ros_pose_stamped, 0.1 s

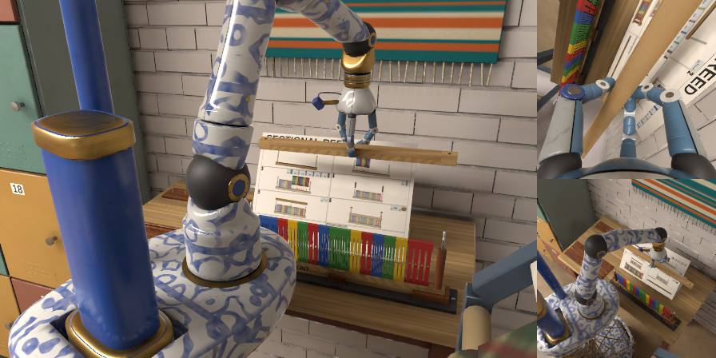R 484 -7 287, 2 2 -100, 94 35 2, 18, tips 0 -26 147, 7 11 141, -6 10 141. Base. Camera -426 -574 664, 67 63 -39, 67 -74 -3
pose: {position: {x: 0.4842, y: -0.0069, z: 0.2866}, orientation: {x: 0.570, y: 0.821, z: 0.013, w: 0.004}}
gripper: {position: 0.0181}
thumb: {thumb_x: 0.0000, thumb_y: -0.0260, thumb_z: 0.1468}
index: {index_x: 0.0074, index_y: 0.0105, index_z: 0.1413}
middle: {middle_x: -0.0063, middle_y: 0.0105, middle_z: 0.1412}
base: {forward: 0.0000, left: 0.0000, turn_left: 0.000}

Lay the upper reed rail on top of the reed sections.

pose: {position: {x: 0.4378, y: -0.0272, z: 0.2674}, orientation: {x: 0.574, y: 0.819, z: -0.001, w: -0.007}}
gripper: {position: 0.0029}
thumb: {thumb_x: 0.0000, thumb_y: -0.0090, thumb_z: 0.1398}
index: {index_x: 0.0052, index_y: 0.0024, index_z: 0.1383}
middle: {middle_x: -0.0033, middle_y: 0.0015, middle_z: 0.1382}
